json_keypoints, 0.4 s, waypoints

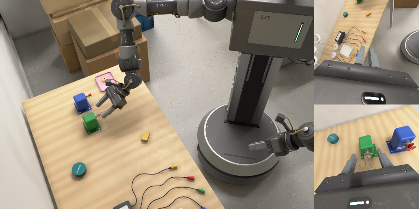R 411 -705 89, 52 -65 -56, -78 -62 0, 60. L 587 -47 277, -7 -75 -66, -67 52 -52, 13. Camera 1253 -224 1383, -57 -15 -81, -20 98 -3
{"right": {"points": [348.8, -627.4, 156.3, 442.0, -680.0, 88.9, 379.4, -730.1, 89.1]}, "left": {"points": [595.9, 42.8, 356.0, 576.2, -38.5, 268.4, 598.3, -55.8, 285.7]}}

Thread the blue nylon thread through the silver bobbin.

{"right": {"points": [327.4, -600.2, 202.2, 420.7, -652.9, 135.0, 358.1, -703.0, 135.1]}, "left": {"points": [595.7, 43.1, 356.1, 576.1, -38.2, 268.5, 598.3, -55.5, 285.8]}}
